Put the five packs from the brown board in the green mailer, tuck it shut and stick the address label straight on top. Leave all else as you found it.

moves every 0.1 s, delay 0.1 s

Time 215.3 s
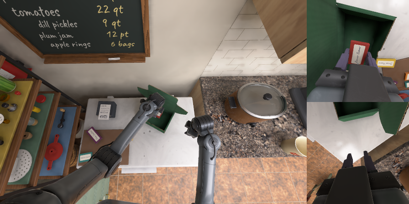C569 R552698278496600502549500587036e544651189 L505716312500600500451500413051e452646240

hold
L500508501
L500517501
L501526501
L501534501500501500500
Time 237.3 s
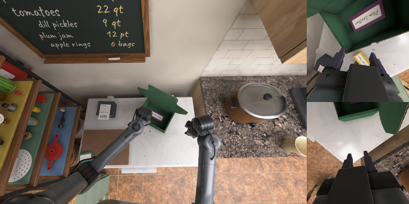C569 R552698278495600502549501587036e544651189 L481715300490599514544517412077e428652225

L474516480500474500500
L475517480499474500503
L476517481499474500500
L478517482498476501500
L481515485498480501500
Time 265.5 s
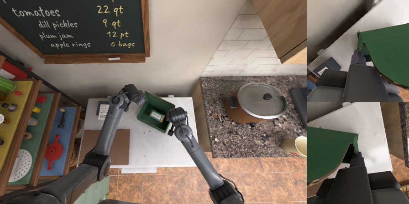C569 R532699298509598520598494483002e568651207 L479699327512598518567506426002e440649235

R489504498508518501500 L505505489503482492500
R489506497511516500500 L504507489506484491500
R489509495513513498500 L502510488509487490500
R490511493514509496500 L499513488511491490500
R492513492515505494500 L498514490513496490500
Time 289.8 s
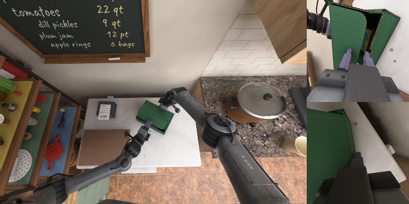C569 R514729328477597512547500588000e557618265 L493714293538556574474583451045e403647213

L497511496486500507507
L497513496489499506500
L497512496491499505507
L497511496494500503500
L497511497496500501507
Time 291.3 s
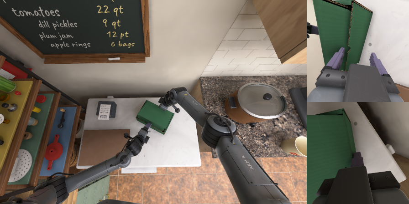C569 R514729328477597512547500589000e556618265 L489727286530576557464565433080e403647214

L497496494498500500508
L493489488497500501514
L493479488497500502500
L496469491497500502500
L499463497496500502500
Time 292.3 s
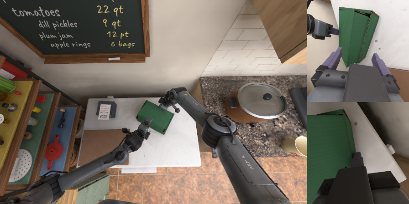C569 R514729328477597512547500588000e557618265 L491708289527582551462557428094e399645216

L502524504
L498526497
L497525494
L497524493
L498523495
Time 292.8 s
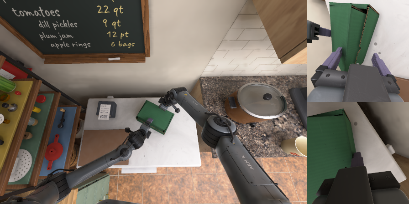C569 R514729328477597512547500588000e557618265 L491721290527582551462558428094e404647217

L499520497
L499515498
L500511499
L500509499
L500507499
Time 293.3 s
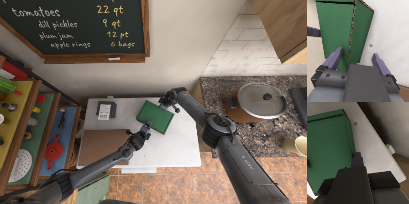C569 R514729328477597512547500588000e556618265 L491730289527582551462558428094e407648217

L500504499
hold
hold
R503492504500499500500 L498493498500499500500
R505484507500496500500 L493483497502498500500
R507479504500488499500 L482477502506496499500
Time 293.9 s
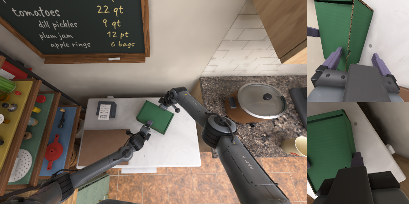C569 R514727329477597512546500589000e557618265 L490730289527581552463558428094e406648216

R506477497500479498500 L469477505510495498488
R504481496501475497500 L460484506513494497500
R503488496501474497500 L455491507514493496476
R502490496500474498500 L452496506514492497500
R502490497500475498510 L452500506515492497472
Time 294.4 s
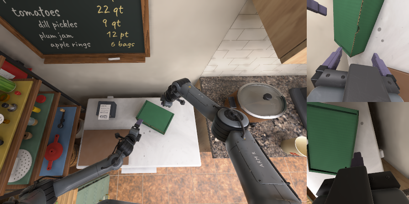C569 R517717328478597505510497599000e563611269 L473720291525569569473573437087e393642211

R502490498501475497506 L453502506515493497500
R502490497501474497511 L452504506514493497490
R501490497500474497500 L452505505514492496500
R501490497500475497520 L453505505514492496492
R498492497501475498500 L454506504514493497500
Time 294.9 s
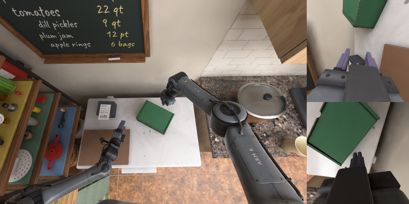C569 R518712327482598497465497594002e558604273 L449721294518548586484587454050e388639205

R496493499501475498514 L454506505514493497495
R494496501500476497500e473491502 L456506504512493497500
R493498503500478497500e469493499 L459505503511493497500
R494498503501481498500e472500498 L465505503510494498500
R496498503501485499500e478503495 L474504502508496498500
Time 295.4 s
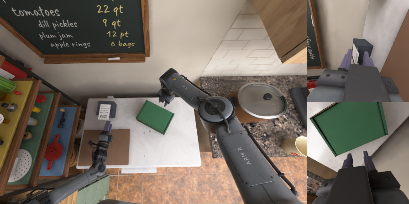C569 R516708327490599490423499564036e547599275 L421724297507522597497598478036e395642202

R497500502500490499500e483501496 L482502502506497499500
R498499502500494499500 L488502501503498500500
L495501500501499500500
hold
R500501499500500500500
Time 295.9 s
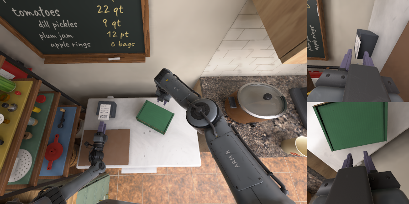C569 R514707328494599490413500549036e540600274 L412725298503512599499599488036e402646204

hold
L500500501500500500497
L499501508
L498502516
L498502521
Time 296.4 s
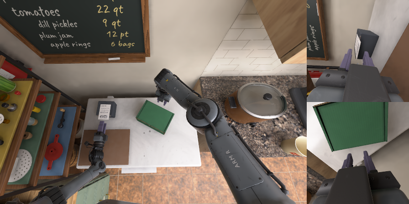C569 R514708328494599490413500549036e540600274 L412726299503512599499599488036e403646205

L499503520500500500489
L499502515
R500500500 L500502509
hold
L500500501
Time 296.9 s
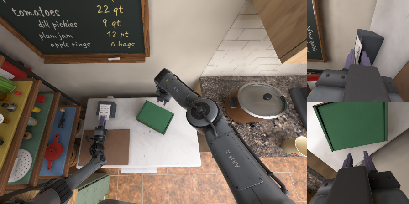C569 R514708328494599490413500549036e540600274 L412727308503512599499599488022e406648211

L500500500500500500478
hold
hold
L500501500499500500500
hold
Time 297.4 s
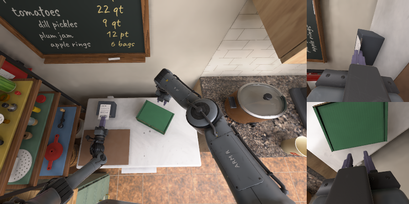C569 R514708328494599490413500549036e540600274 L412726308503511599499599489000e406648211

hold
hold
L500497497
L500492493
L499485488
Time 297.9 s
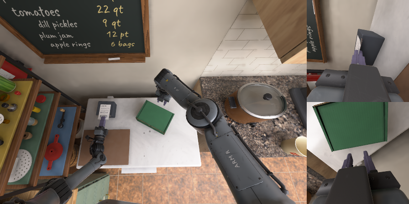C569 R514708328494599490413500549036e540600274 L412726308503512599499599488000e404647211

L499477487
L500470490
L501466490
L506463484
R500500500 L512461480e472478487
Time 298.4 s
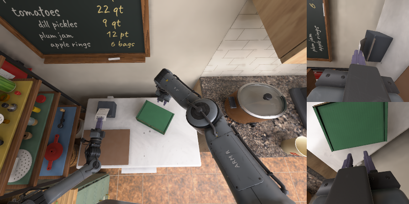C569 R514708328494599490413500549036e540600274 L412712302503513599499599487000e389639202

L523462482
L533465488
L543475496
L549485503500502500500
L554492508500507500500
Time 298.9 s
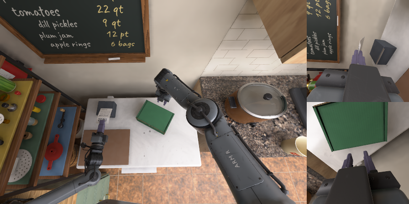C569 R514708328494599490413500549036e540600274 L426693294503513599499599487000e381632197

L554498510499511500500
L554502510498513500500
L555505510498514501500
L555507510497515501500e510509522
L555509510497515500500e511509524
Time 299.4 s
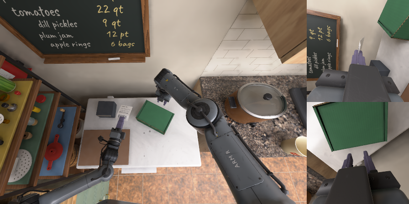C569 R514708328494599490413500549036e540600274 L456692299522516596496599485000e388639202

L553510510497515501500
L553511510497514501500
L552512511498510500500
L550512511499506500500
L546513508499504500500
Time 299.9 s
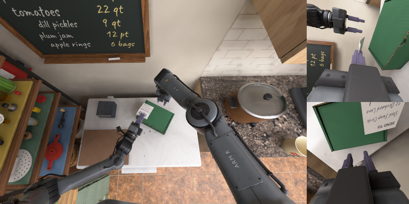C569 R514708328494599490413500549036e540600273 L486698305544520587491598482000e399645214

L537515506
L518519498
L501523491
L493524488
L494521490
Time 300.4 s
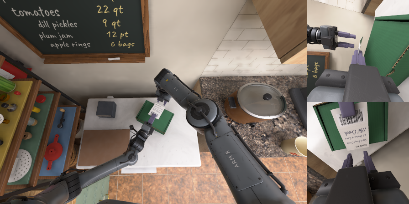C569 R514708328494599490413500549036e540600273 L501708305547521586490598482000e414650217

L497518492
L497516494
L497513495
L498510496
L498506498
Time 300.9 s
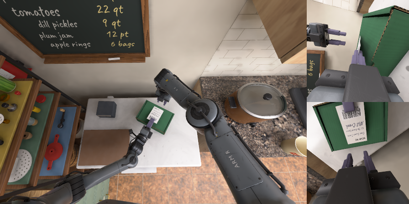C569 R514708328494599490413500549036e540600274 L499717301548521586490598482000e418651215

hold
hold
hold
R497505494
R492510487
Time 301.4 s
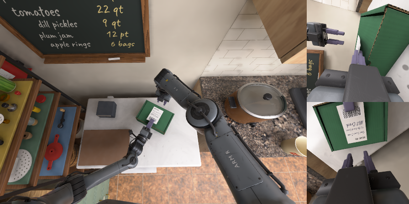C569 R514708328494599490413500549036e540600274 L499719300548521586490598482000e418651215

R488515478
R485519474500499500500
R486521476
R488521481
R493518488 L500499500
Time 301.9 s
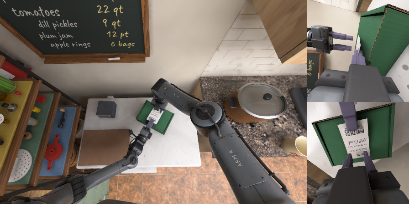C569 R507718316494599489413500549036e544603273 L499719300547521586490598482000e418651215

R497515494
R499511499 L500499500
R499507500 L500498500500500500513
hold
R500508500
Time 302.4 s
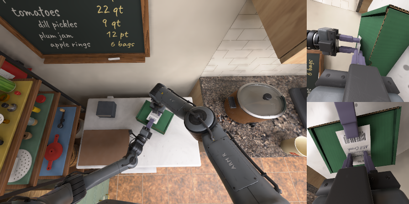C569 R506722313494599489413500549035e539608270 L499718301547521586490598482000e418651215

hold
hold
hold
hold
hold
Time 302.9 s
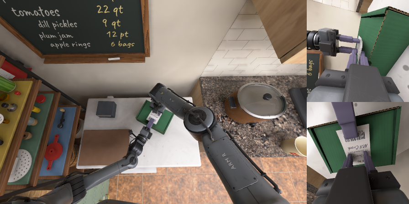C569 R506722314494599489413500549035e539608270 L499718300548521586490598482013e418651214

hold
hold
L498499500
hold
hold
hold
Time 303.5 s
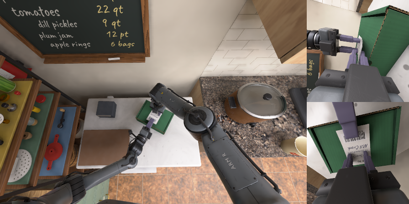C569 R506722314494599489413500549035e539608270 L499718300547521586490598482013e418651214

L496499494
L492498488
L489498483
L489495480500500500510
L484491471
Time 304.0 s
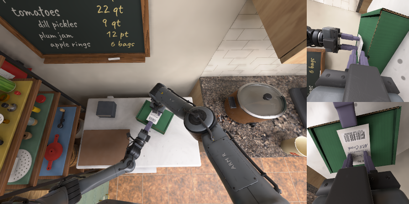C569 R506722314494599489413500549035e539608270 L495717295547521586490598482013e414650212

L480485465500500500540
L480479466
R500506498 L484474471501500500540e471487486
R500500497 L488475477501500500540e476488491
R498494493 L490480483501500500539
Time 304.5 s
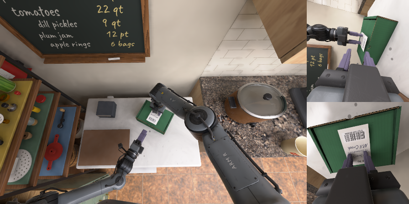C569 R506722314494599490413500549035e540607270 L486706277547521585490598481049e399644202

R492492484 L494486489
R489495479 L497492494
R491505483 L498496498
R495512493
R498510498
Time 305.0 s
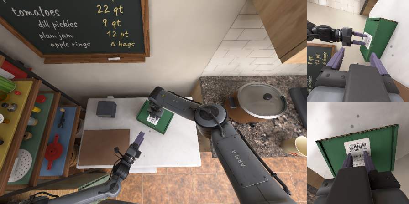C569 R502721306494599490413500549036e547606272 L483701273548521585490598482081e392641199

hold
R498498496
R496491492
R492493485
R490501480 L501500500
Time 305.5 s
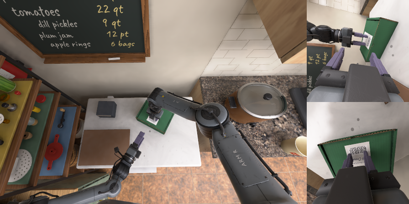C569 R500720303494599490413500549036e548606272 L483701273548521586490598482081e393641199

R491509483
R496513492
R499509499
hold
hold
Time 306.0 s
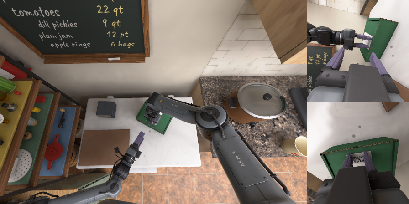C569 R497723298494599490413500549036e548608271 L484701273548521586490598482081e393641199

L499500500
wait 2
R500497500500500500503
R500488501500500500515
R503476507
R508468514500500500531
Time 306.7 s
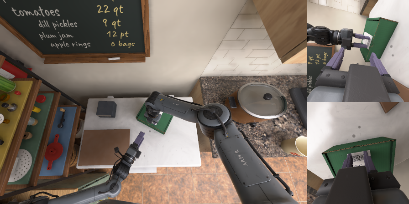C569 R497719298494599490413500549042e550606272 L483701273548521586490598482081e393641199

R511467520
R512471522500500500513
R510476519
R508481515499500500503
R506487510
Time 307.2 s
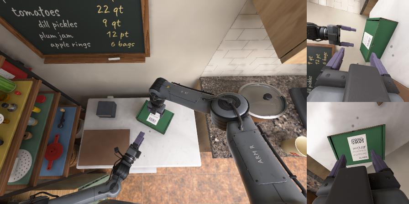C569 R503703308494599490413500549080e556596277 L483701273548521586490598482081e393641199

R503493506
R501497503
hold
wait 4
R500501499
hold
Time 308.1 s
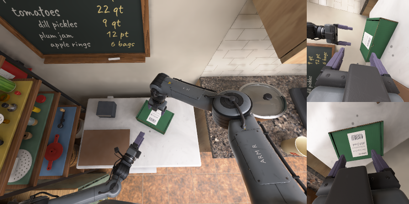C569 R504700311494599489413500549080e557594277 L483701273547521586490598482081e393641199

hold
hold
hold
hold
hold
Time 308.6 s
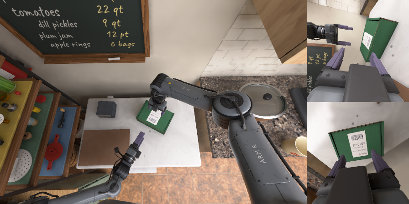C569 R504701311494599489413500549080e557594277 L483701273547521586490598482081e393641199

hold
hold
hold
hold
hold
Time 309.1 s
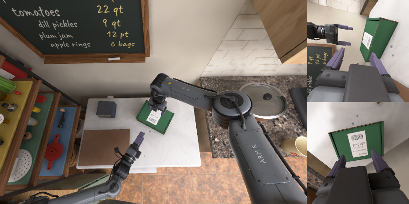C569 R504701311494599489413500549080e557594277 L483701273547521586490598482081e393641199

done
